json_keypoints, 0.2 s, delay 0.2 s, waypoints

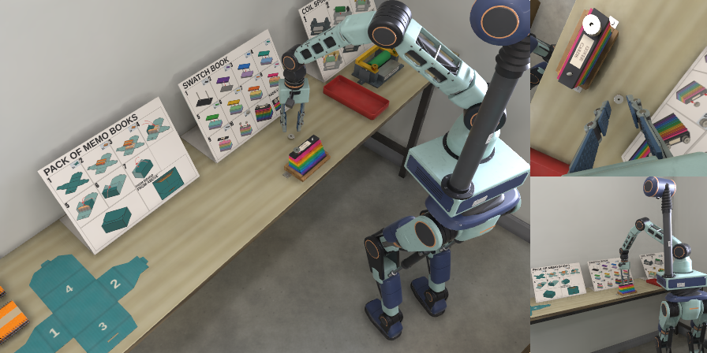R 474 348 70, -1 2 -100, 38 93 1, 38. Base. Camera -642 998 1292, 59 -29 -76, -45 -89 -1
{"arm": {"points": [474.7, 345.8, 190.3, 463.0, 321.0, 69.9, 484.8, 374.3, 70.6]}, "base": [0.0, 0.0, 0.000]}

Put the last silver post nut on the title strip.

{"arm": {"points": [476.5, 344.7, 182.9, 464.9, 320.0, 62.6, 486.8, 373.2, 63.3]}, "base": [0.0, -0.4, 0.000]}
